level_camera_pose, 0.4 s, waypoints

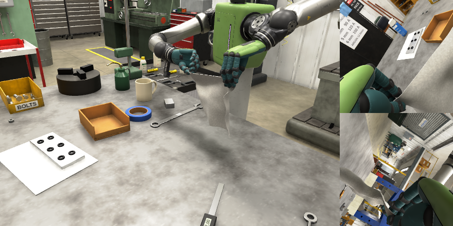R 78 280 936, 2 12 -99, 100 -1 2, 0, tips 16 39 126, 21 53 126, 3 49 127, -12 47 122, -27 49 109. L 182 257 748, -20 96 -21, 97 22 12, 0, tips 16 -40 126, 22 -54 127, 4 -52 126, -13 -47 121, -28 -49 110. Camera 1398, 0 43 90, 100 -1 0
R520570484502512401600499502000t500500500i500500500m500500500r500500500l500500500 L545564437480596479597522512000t500500500i500500500m500500500r500500500l500500500

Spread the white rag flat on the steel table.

R520570484504511401596525507000t500516494i499491497m501495498l500501500 L545560437465590475591539515000t500483494i498511496m501505497
